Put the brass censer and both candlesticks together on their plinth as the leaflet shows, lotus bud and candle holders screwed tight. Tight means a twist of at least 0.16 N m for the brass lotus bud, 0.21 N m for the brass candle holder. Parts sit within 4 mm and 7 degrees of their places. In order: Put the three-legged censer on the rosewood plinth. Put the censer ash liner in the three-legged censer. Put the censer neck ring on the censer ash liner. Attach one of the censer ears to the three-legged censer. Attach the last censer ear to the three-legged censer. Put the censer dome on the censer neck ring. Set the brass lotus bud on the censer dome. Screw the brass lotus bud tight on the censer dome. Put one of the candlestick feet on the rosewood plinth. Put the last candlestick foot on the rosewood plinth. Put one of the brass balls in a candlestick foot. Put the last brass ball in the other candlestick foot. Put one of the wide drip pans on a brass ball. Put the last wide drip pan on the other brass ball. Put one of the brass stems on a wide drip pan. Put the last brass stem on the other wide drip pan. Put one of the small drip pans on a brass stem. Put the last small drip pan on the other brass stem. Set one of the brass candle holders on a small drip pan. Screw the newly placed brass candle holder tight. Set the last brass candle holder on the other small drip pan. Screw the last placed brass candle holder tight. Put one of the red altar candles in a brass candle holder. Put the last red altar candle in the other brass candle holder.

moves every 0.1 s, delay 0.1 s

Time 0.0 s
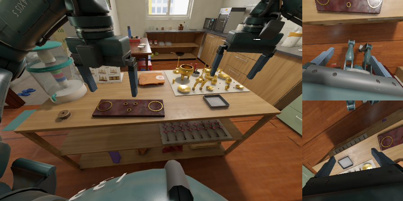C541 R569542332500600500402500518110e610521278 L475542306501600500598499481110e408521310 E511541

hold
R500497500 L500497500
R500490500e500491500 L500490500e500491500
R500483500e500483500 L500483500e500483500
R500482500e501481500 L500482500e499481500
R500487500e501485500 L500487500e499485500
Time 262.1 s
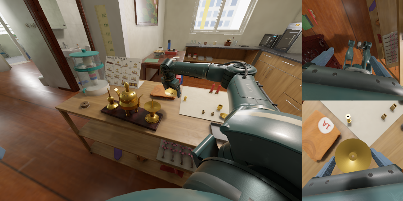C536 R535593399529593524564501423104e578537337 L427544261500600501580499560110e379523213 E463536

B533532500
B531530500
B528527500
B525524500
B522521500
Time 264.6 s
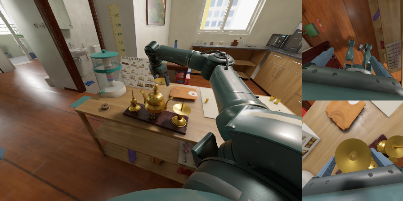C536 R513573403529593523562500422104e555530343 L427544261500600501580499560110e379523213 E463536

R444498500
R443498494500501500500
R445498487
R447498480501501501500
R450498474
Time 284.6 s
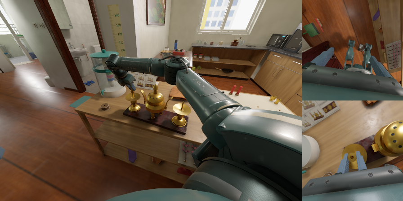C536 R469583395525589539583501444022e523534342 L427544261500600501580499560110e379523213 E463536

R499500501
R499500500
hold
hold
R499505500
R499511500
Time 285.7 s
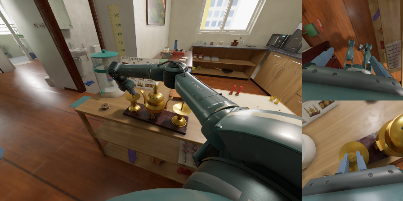C536 R468592395525589539583501444022e523538342 L427544261500600501580499560110e379523213 E463536

R500507501
hold
hold
hold
R501501501500500500516
hold
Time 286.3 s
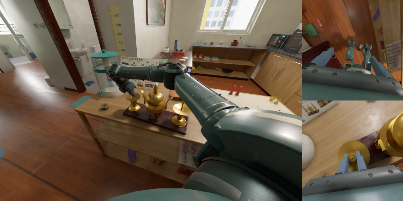C536 R468594395525589539583501444022e522539342 L427544261500600501580499560110e379523213 E463536

R500500500
hold
hold
hold
R500492500
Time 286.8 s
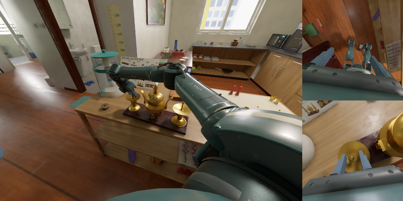C536 R468594395526589539583501444038e523539342 L427544261500600501580499560110e379523213 E463536

R500482500
R504472501
R510465502500499500500
R517458503500498500500
R523454504500497500500
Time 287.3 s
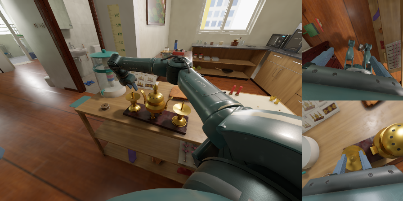C536 R471580396525588539584501445038e525534342 L427544261500600501580499560110e379523213 E463536

R529457505500497500500
R535465506499497500508
R544486508499497500500
R553507509500497499500
R556519510500497499500
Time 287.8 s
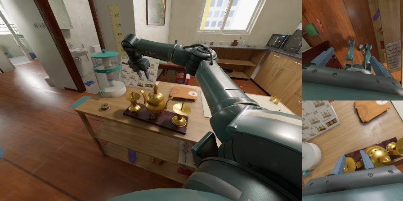C536 R491564399522589541587501450046e543526343 L427544261500600501580499560110e379523213 E463536

R555521510500498500500
R555520509500498500500
R555520509500497500500
R555521510500497500500
R555521510500497500500e540509482
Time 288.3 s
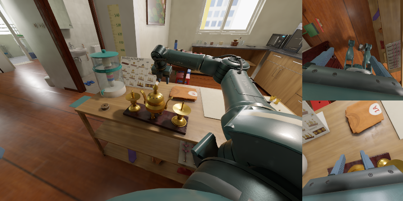C536 R523575405520588543589501455046e571533340 L427544261500600501580499560110e379523213 E463536

R555520509500497500500
R556519509500497500500
R556521509500497500500
R555520509500497500500
R556520509500497500500
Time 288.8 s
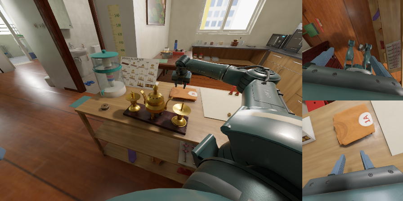C536 R553587411518588544592501461046e590539329 L427544261500600501580499560110e379523213 E463536

R555520510500498500500
R555520510500498500500
R556520509500497500500
R556520509500497500500
R555521509501497500500
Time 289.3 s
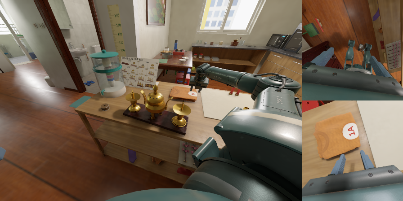C536 R584599417515589544594501466046e599543322 L427544261500600501580499560110e379523213 E463536

R553520509501497500500
R550518509500497499500
R536512507
R522507504501499500500
R509503502
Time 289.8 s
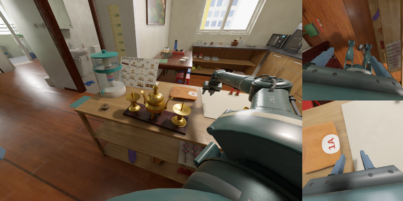C536 R609608422513589545595501470046e598545323 L427544261500600501580499560110e379523213 E463536

hold
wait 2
R500500500
hold
B499498500
B496496500
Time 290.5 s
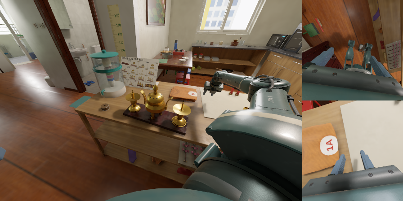C536 R611609422512588545595502470046e597545323 L427544261500600501580499560110e379523213 E463536

B494493500
B492490500
B489486500
B487484500
B485481500
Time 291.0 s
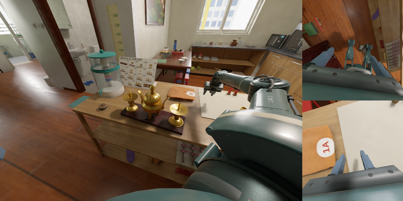C536 R611609422513588545595502470046e597545323 L427544261500600501580499560110e379523213 E463536

B483479499
B481477499
B479474500
B478472500
B476470500
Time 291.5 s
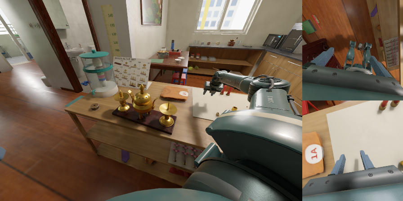C536 R611609422513588545595502470046e597545324 L427544261500600501580499560110e379523213 E463536

B474468499
B473467499
B473466500
B472464500
B470463499
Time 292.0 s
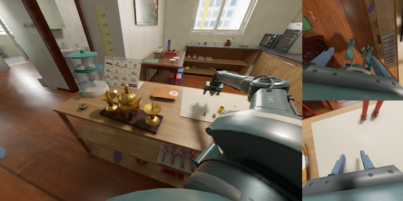C536 R611609422512588545595502470046e597545324 L427544261500600501580499560110e379523213 E463536

B469463499
B469462500
B469461500
B470462500
B469462499
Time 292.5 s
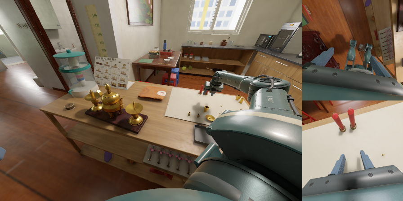C536 R611609422512588545595502470046e597545324 L427544261500600501580499560110e379523213 E463536

B469462499
B470462499
B471463500
B472465500
B472466500
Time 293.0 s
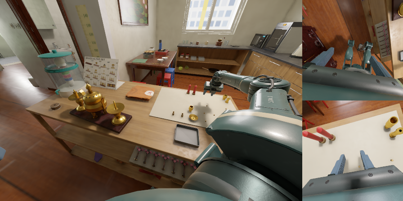C536 R611609422512588545595502470046e597545323 L427544261500600501580499560110e379523213 E463536

B473468499
B475469499
B477471500
B478473500
B480475500
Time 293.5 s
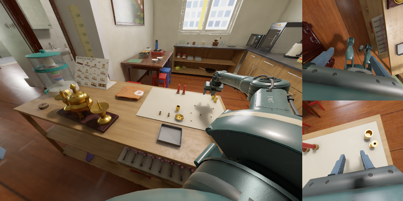C536 R611609422512588545595502470046e597545323 L427544261500600501580499560110e379523213 E463536

B482477500
B484480500
B486482499
B488485499
B490488500
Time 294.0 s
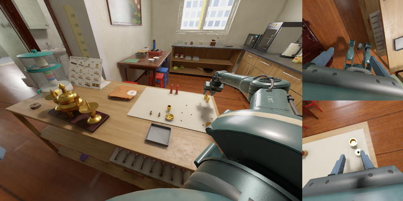C536 R611609422512588545595502470046e597545324 L427544261500600501580499560110e379523213 E463536

B492491500
B495494500
B498497500
hold
hold
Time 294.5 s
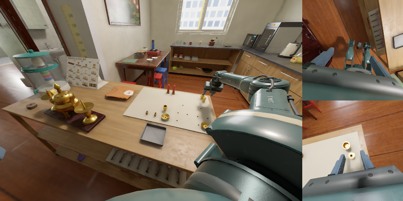C536 R611609422512588545595502470046e597545324 L427544261500600501580499560110e379523213 E463536

hold
hold
R498505502
R496510504500499500500
R496518504
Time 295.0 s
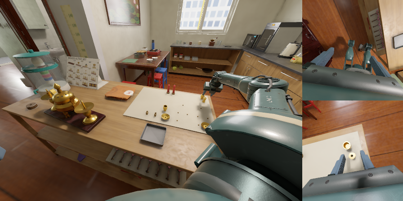C536 R610610423512588545596502470046e596545324 L427544261500600501580499560110e379523213 E463536

R498523503
R498522502
R499519500
R500514500
R500510500
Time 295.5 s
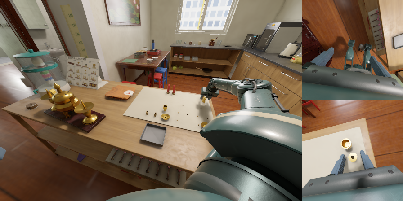C536 R609622424512588545596502471046e591549328 L427544261500600501580499560110e379523213 E463536

R500505500
hold
hold
R500500500500500500471
hold
hold
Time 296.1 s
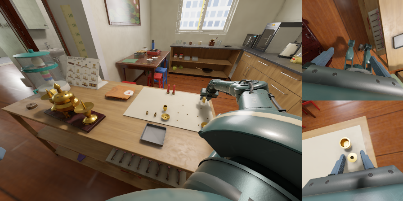C536 R609624424512588545596502471042e591550328 L427544261500600501580499560110e379523213 E463536

hold
hold
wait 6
R499500500
hold
hold
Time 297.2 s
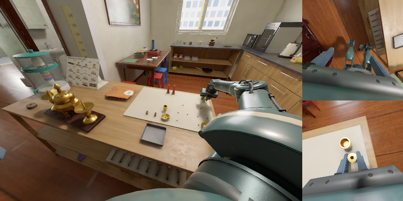C536 R609624424512588545596502471023e591550328 L427544261500600501580499560110e379523213 E463536

hold
R500493500
R499485500
R493476498500499500500
R483471495500497500500
